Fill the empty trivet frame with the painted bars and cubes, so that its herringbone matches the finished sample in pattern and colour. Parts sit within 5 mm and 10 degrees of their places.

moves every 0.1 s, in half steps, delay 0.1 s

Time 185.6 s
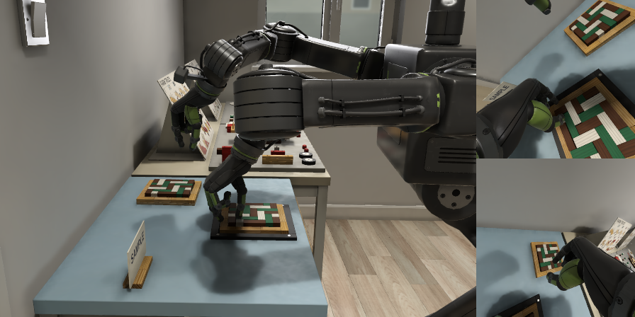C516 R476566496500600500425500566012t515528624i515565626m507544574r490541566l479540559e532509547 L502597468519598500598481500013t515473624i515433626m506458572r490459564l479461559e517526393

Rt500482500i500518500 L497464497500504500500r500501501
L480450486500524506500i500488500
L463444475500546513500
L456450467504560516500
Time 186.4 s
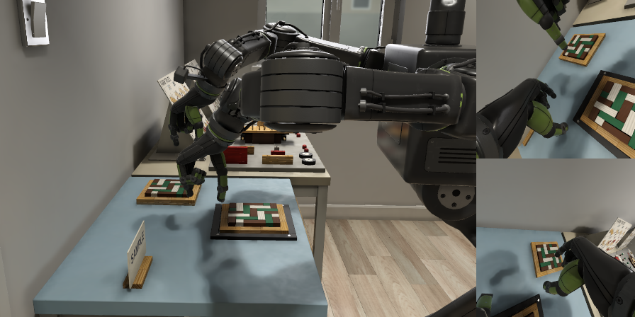C516 R476566496500600500425500566040t515509624i515584626m507544574r490541566l479540559e532509547 L490582460505600497587494451040t515491624i515416625m506457574r490460566l478461560e524518375

L472476481505526507500
L482484485e508494488
L488490492500504500500e503492497
L495494498
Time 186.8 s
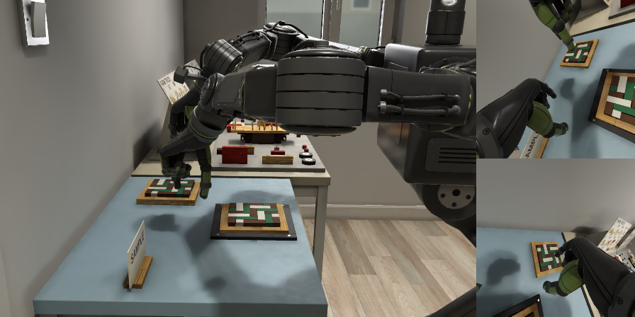C516 R476566496500600500425500566040t515509624i515584626m507544574r490541566l479540559e532509547 L482577455500600500575500434040t515491624i515416625m506457574r490460566l478461560e528518368

hold
hold
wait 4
L503498503
hold
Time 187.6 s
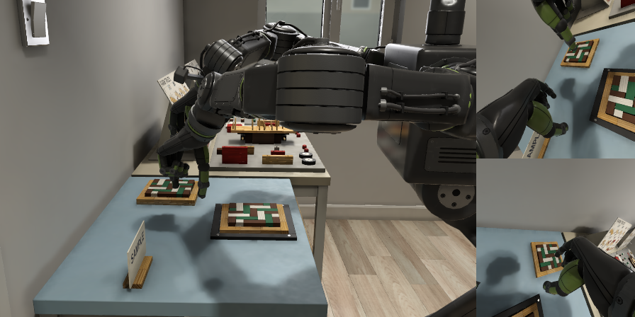C516 R476566496500600500425500566040t515509624i515584626m507544574r490541566l479540559e532509547 L482577455500600500575500434040t515491624i515416625m506457574r490460566l478461560e528517368

hold
hold
hold
hold
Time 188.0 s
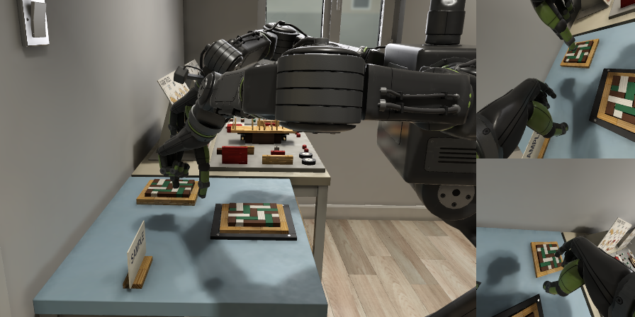C516 R476566496500600500425500566040t515509624i515584626m507544574r490541566l479540559e532509547 L482577455500600500575500434040t515491624i515416625m506457574r490460566l478461560e528517368

hold
hold
hold
hold
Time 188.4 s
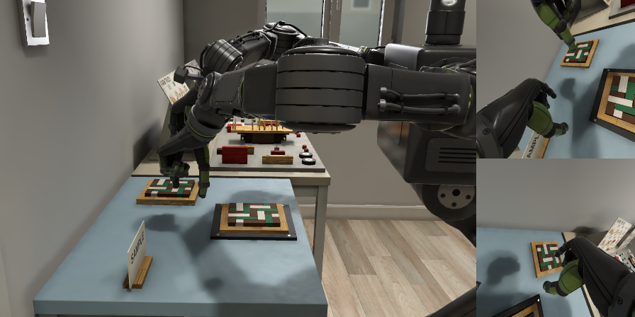C516 R476566496500600500425500566040t515509624i515584626m507544574r490541566l479540559e532509547 L482577455500600500575500434040t515491624i515416625m506457574r490460566l478461560e528517369

done
